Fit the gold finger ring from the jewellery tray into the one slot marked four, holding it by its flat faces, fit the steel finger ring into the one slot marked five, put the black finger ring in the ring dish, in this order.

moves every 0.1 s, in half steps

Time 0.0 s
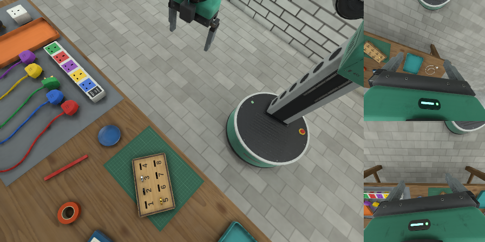C569 R518600352501600501583500445110e562538434 L612571239501600500583500445110e702528224

R504498501 L504498501
R504502501 L504502501
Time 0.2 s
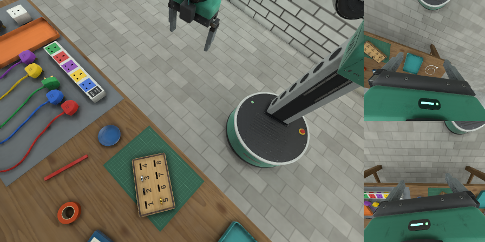C569 R518600353501600501583500445110e562538434 L612571239501600500583500445110e702528224

R504512501e497518497 L504514501e496518501
R502526501e497534497 L502528501e496534501
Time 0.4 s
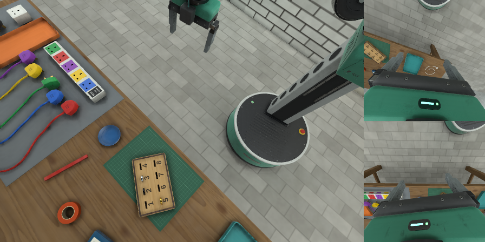C569 R518602353501600501583500445110e562539434 L612574239501600500583500445110e702529224

R502540501e497546497 L502542501e496544501
R502550501e494550498 L502550501e496548499
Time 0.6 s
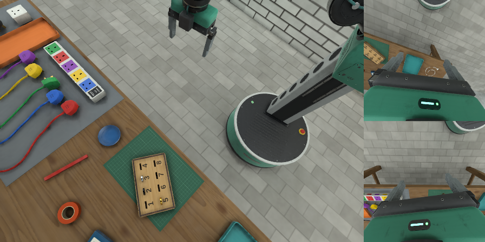C569 R518607352501600501583500445110e562544434 L611579239501600500583500445110e702534224

R504546501e496548499 L504546501e496546499
R504542501e497544497 L504542501e498544499
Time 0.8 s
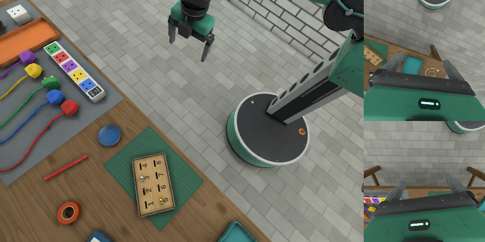C569 R518613352501600501583500445110e562549434 L611584239501600500583500445110e702539224

R504538501e497544497 L504540501e497544501
R504540501e497548497 L504542499e496546501
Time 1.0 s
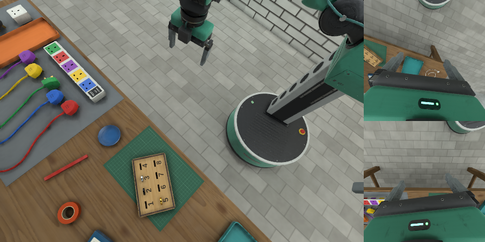C569 R518617353501600501583500445110e562553434 L612589239501600500583500445110e702543224

R502540501e496548499 L503542499e496546501
R502540501e497546497 L502540501e496544501
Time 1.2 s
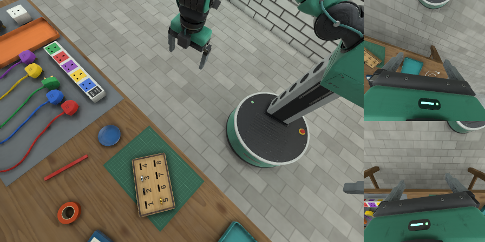C569 R518622352501600501583500445110e562558434 L612594239501600500583500445110e702548223

R502538501e497544497 L504538501e496542501
R504536501e497544497 L504536501e497542501
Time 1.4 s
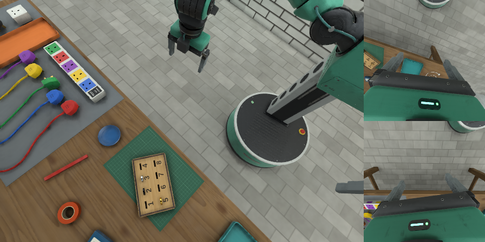C569 R518626352501600501583500445110e562562434 L612598239501600500583500445110e702552224

R504530501e499544497 L504530501e497540503
R502518501e499534497 L502518501e494528504
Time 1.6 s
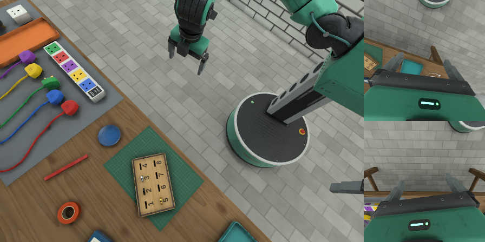C569 R518630352501600501583500445110e562567434 L612601239501600500583500445110e702557224

hold
hold
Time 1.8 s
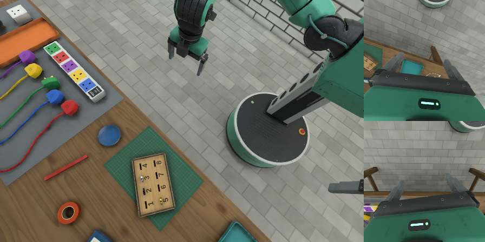C569 R518630352501600501583500445110e562569434 L611601239501600500583500445110e702558224

hold
R504498501
hold
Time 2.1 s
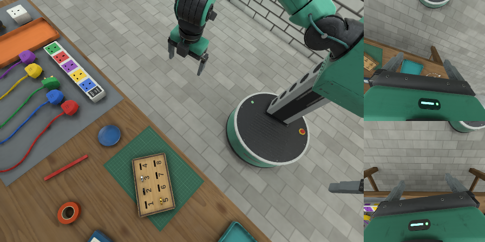C569 R518630353501600501583500445110e562568434 L612601239501600500583500445110e702558224

Re494516500
Re487542506
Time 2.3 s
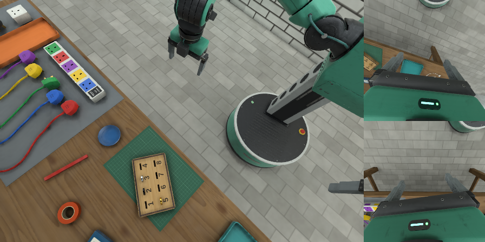C569 R518630353501600501583500445110e562569434 L612601239501600500583500445110e702558224

Re482556505
Re482556503
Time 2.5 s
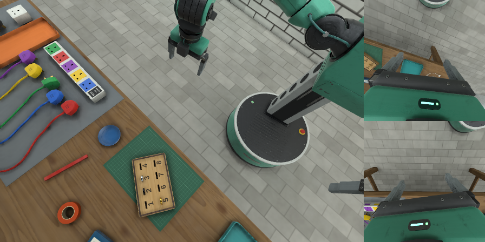C569 R518630353501600501583500445110e560575435 L611601239501600500583500445110e702558224

R504500501e483558501
Re484558499
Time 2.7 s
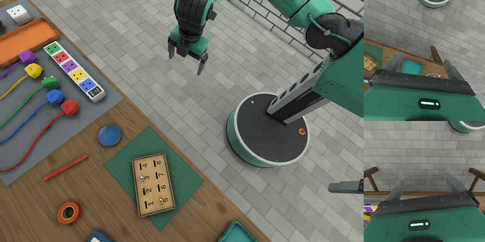C569 R518630353501600501583500445110e559580436 L611601239501600500583500445110e702558224

Re486550498
Re489540496
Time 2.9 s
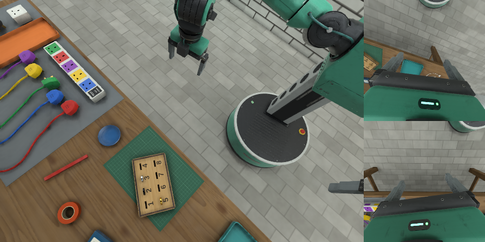C569 R518630352501600501583500445110e558585436 L611601239501600500583500445110e702558224

Re489536494
Re491532495
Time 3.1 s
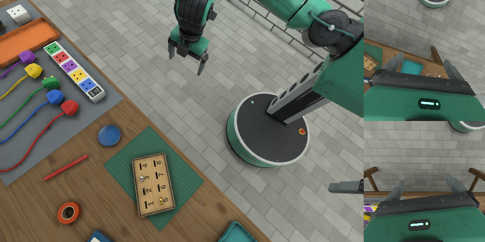C569 R518630352501600501583500445110e557588436 L611601239501600500583500445110e702558224

Re493526496
Re492524493
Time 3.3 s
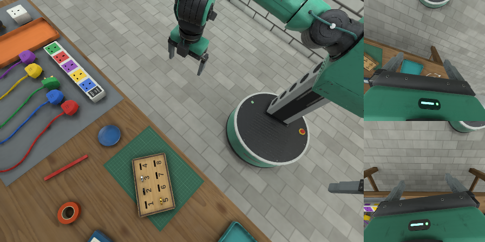C569 R518630352500600501583500445110e557591435 L612601239501600500583500445110e702558224

R502498501500500500460e492522493
R497502476496494501460e481530479
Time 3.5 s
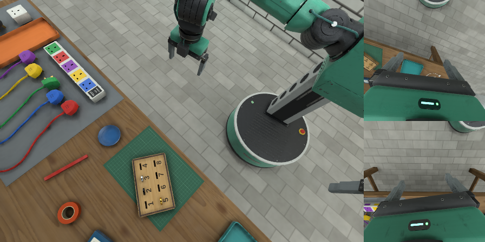C569 R518630352501600501583500445110e556593435 L611601239501600500583500445110e702558224

R492506441491486501460
R486510412489482503500
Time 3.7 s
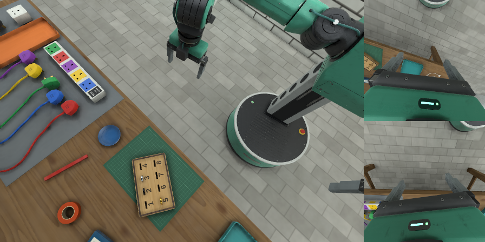C569 R517631347500600498586498449110e553597431 L612601239501600500583500445110e702558224

R484512398486482504500
R483512394486482504500
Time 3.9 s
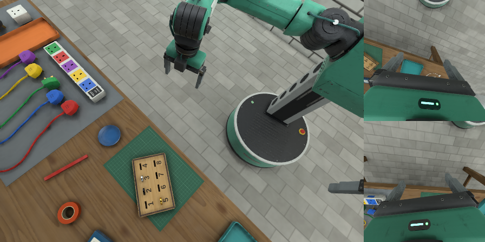C569 R515632336500600493589497455098e548603423 L611601239501600500583500445110e702558224

R483510394486480504460
R483510394486480504460e469542414
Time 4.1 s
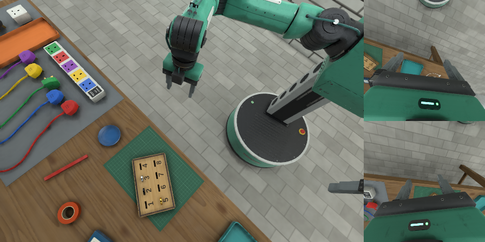C569 R513634324500599488592496462064e544609413 L611601239501600500583500445110e702558224

R483510394486482504460e473530414
R483510394486482504479e477528413
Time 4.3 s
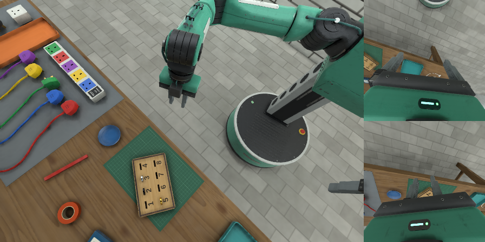C569 R511635313500599483595495468024e541612404 L611601239501600500583500445110e702558224

R483512394486480504500e481528408
R483512394486480504500e487528410
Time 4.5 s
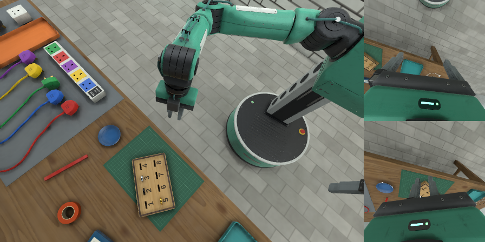C569 R509636301500598479597494476022e539616395 L612601239501600500583500445110e702558224

R483512394486482504500e491522411
R483512394486482504500
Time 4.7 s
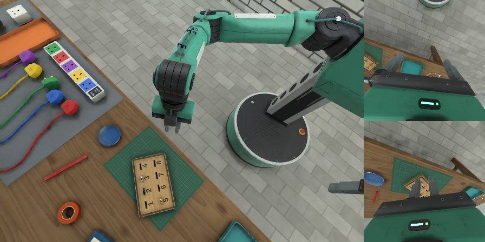C569 R507638290501597474598494483022e538618385 L611601239501600500583500445110e702558224

R482510393486482504500 L504498501
R483510396486480504500
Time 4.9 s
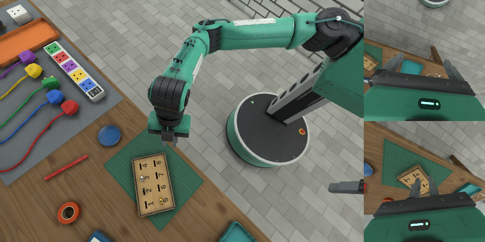C569 R505639278503595470599494490022e537619375 L612601239501600500583500445110e702558224

R483510394486480504500
R483510396484482503500
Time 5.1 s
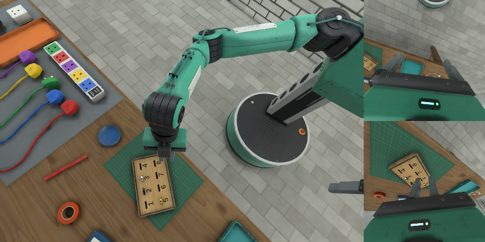C569 R503641267504594465600495498022e538620365 L612601239501600500583500445110e702558224

R483512394484482505500
R483514396486482506500
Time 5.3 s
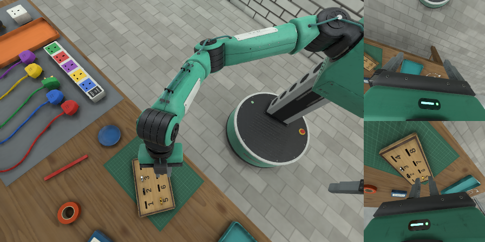C569 R501642255506592460600496505022e540621355 L612601239501600500583500445110e702558224

R484518398486482504500
R488528420486482504500
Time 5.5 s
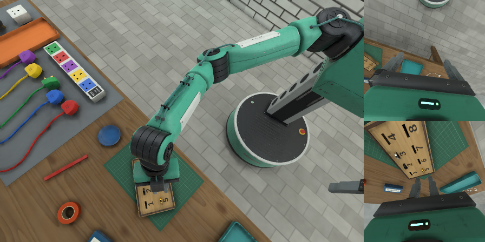C569 R499644244508590457599497513022e543619344 L612601239501600500583500445110e702558224

R494540454486482504500
R496534480488488505500
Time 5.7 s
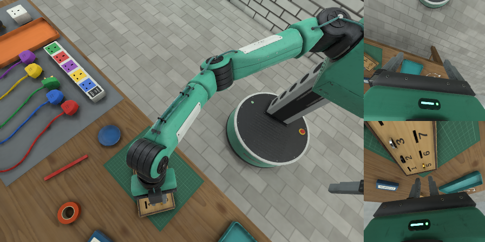C569 R499649238511588453598499520022e545620339 L612601238501600500583500445110e702558224

hold
hold
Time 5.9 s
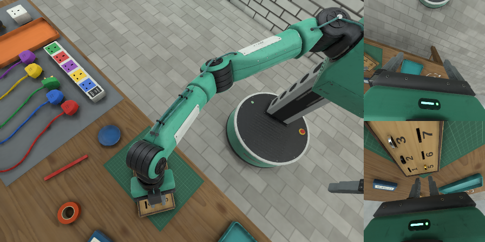C569 R498651237511587451598500522022e545622339 L611601239501600500583499445110e702558224

R501498503500500500500
hold
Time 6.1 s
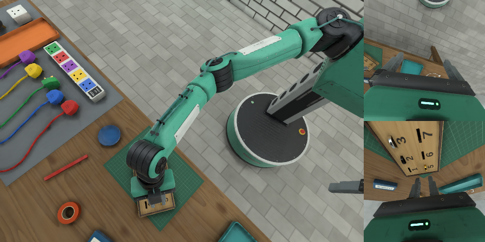C569 R498651237511587451598500522022e545622339 L612601239501600500583500445110e702558224

hold
hold
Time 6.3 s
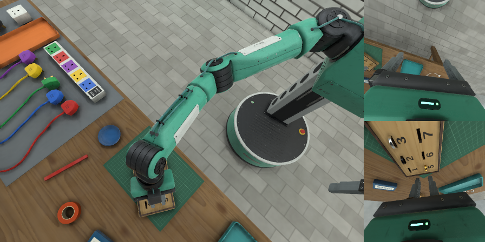C569 R498651237511587451598500522022e545622339 L612601239501600500583500445110e702558224

R503496503
R506502502
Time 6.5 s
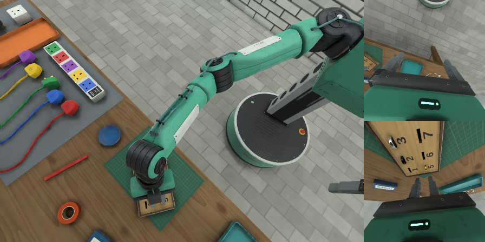C569 R498651237511587451598500522022e545622339 L612601239501600500583500445110e702558224

R511516504
R515530505
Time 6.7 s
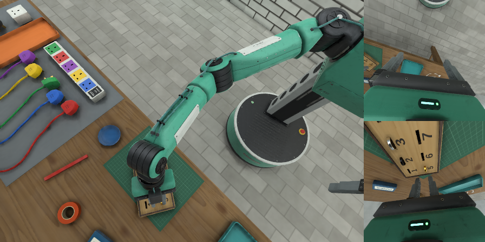C569 R499653237511587451598500522022e545623340 L612601239501600500583500445110e702558224

R511530504
R506524502
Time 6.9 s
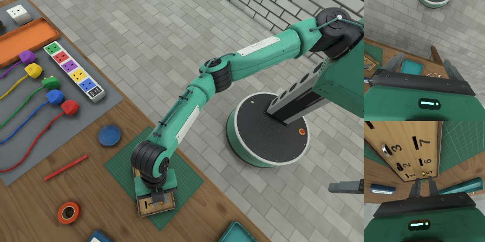C569 R500657238511587451598500522022e545626341 L612601239501600500583500445110e702558224

R504514501
R504510501
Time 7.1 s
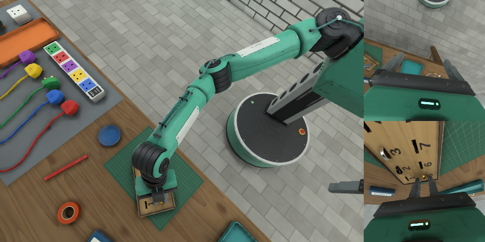C569 R500659238511587451598500522022e545626341 L612601239501600500583500445110e702558224

hold
R502498501
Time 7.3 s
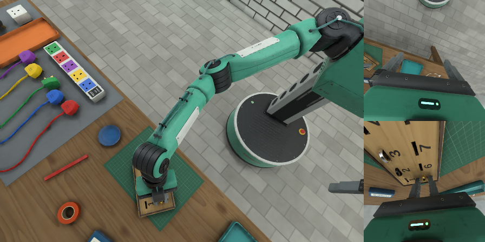C569 R500660238511587451598500522022e545627341 L612601239501600500583500445110e702558224

R502496501500500500478
hold
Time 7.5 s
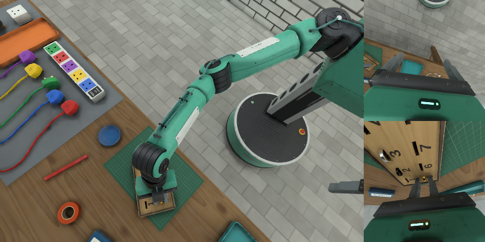C569 R500660238511587451598500522014e545627341 L612601239501600500583500445110e702558224

hold
hold
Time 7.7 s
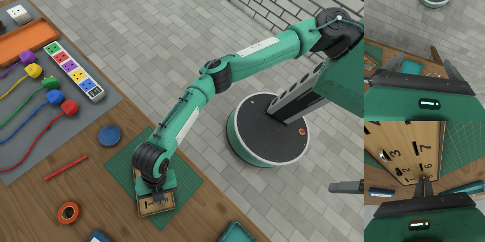C569 R500660238511587451598500522005e545627341 L612601239501600500583500445110e702558224

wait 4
R504494501
R506494502
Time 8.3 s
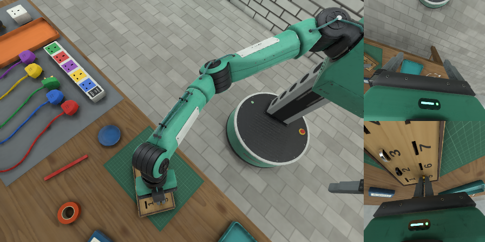C569 R500659238511587451598500522005e545627341 L612601239501600500583500445110e702558224

hold
hold
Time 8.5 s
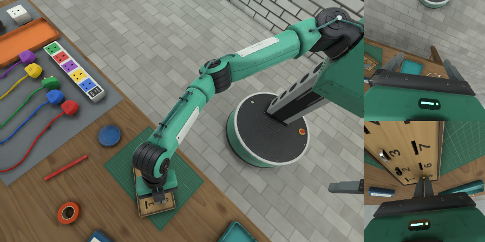C569 R500659238511587451598500522005e545627341 L612601239501600500583500445110e702558224

hold
hold
R504488501
